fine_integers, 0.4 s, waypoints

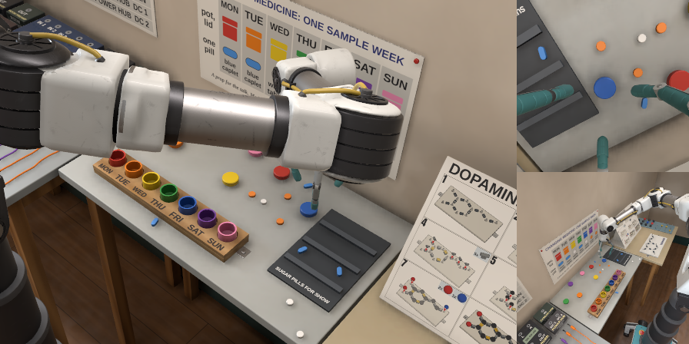R 537 -362 878, 2 2 -100, 93 36 3, 82, tips 0 -49 200, 41 23 200, -41 23 200. Base. Camera -352 -718 1805, 64 36 -68, 51 -86 2
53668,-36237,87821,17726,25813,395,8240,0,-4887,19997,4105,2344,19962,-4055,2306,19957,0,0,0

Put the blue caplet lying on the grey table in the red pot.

56459,-34159,87779,20633,23614,144,4479,0,-2854,16772,2316,1350,16762,-2227,1304,16768,1,-9,0
